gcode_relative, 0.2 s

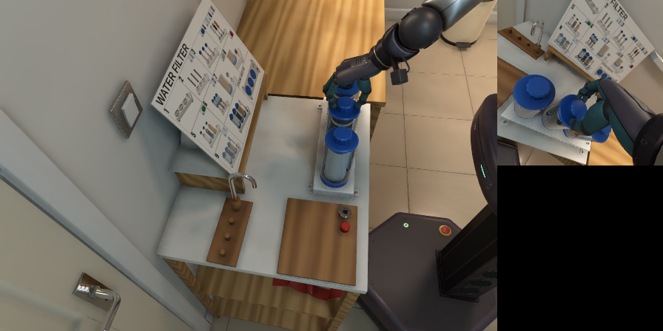R 429 -98 224, -1 -1 -100, 100 -4 -1, 42, tips 15 18 124, 23 75 125, 7 76 125, -10 41 66, -21 39 59. Base. Camera 484 546 868, 19 -54 -82, -98 -20 -9

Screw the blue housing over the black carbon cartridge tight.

G91 G1 X0.5 Y-0.5 Z-0.2 A0.0 B0.0 C1.9 S36.7
M100 (thumb) 0.1 1.7 0.0
M100 (middle) 0.0 -2.1 0.0
